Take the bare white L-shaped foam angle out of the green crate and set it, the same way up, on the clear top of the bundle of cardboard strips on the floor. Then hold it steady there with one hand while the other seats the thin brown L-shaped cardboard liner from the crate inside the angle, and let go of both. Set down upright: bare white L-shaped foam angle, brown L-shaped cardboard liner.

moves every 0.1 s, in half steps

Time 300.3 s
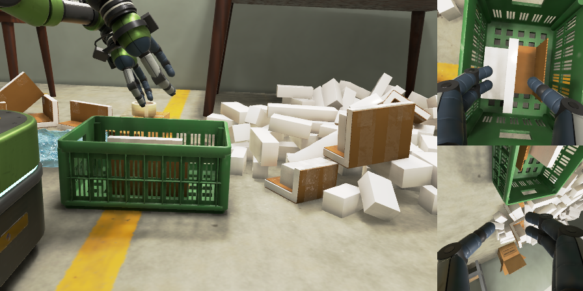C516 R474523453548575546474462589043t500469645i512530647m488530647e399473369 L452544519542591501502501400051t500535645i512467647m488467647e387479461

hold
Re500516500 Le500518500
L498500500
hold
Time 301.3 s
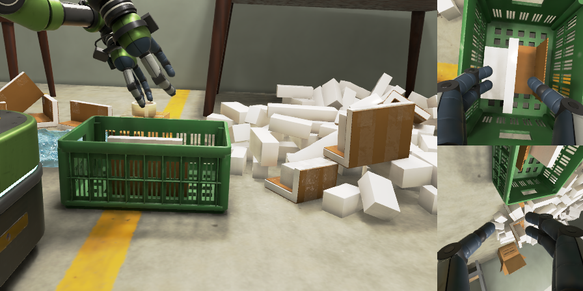C516 R474523453548575546474462589043t500469645i512530647m488530647e400477369 L451544519542591501502501400051t500535645i512467647m488467647e387483460

Re502532500 L500528498e500532500
R500496500e502540502 L500536498e500540500
Re502546502 L500542498e500546500
Re503548505 L498548500e500550502
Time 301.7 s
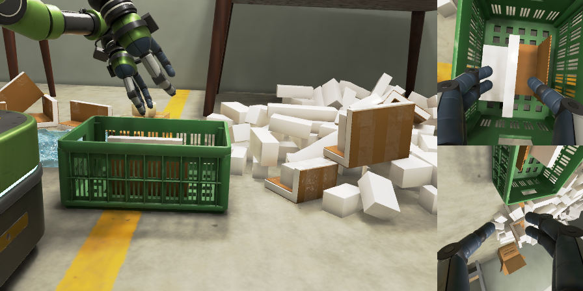C516 R474523453548575546474462589043t500469645i512530647m488530647e400483369 L452550519542591501502501400051t500535645i512467647m488467647e387489460

Re503550505 L498548500e502552502
Re503548505 L498548500e502550502
R498500498e503544505 L500544500e502546502
Re503538505 L500538500e502540502
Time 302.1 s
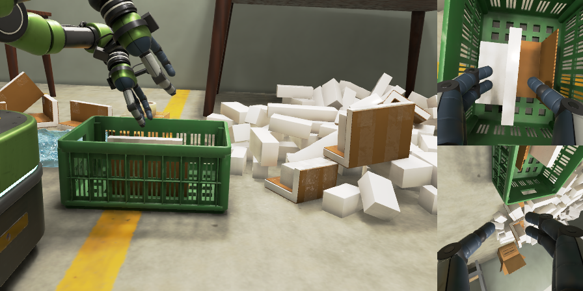C516 R474523453548575546474462589043t500469645i512530647m488530647e400490370 L451558519542591501502501400051t500535645i512467647m488467647e387497460

Re503530505 L500530500e502532502
R500500500 L500520500e502522502
hold
hold
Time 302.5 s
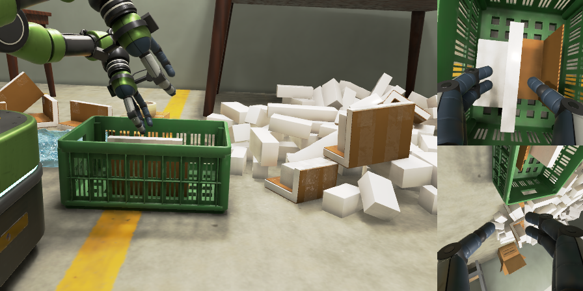C516 R474523453548575546474462589043t500469645i512530647m488530647e401494371 L451562519542591501502501400051t500535645i512467647m488467647e387501460

hold
hold
L498520498t500494500i500507500m500507500
L499540496500502500500t500488500i500512500m500512500
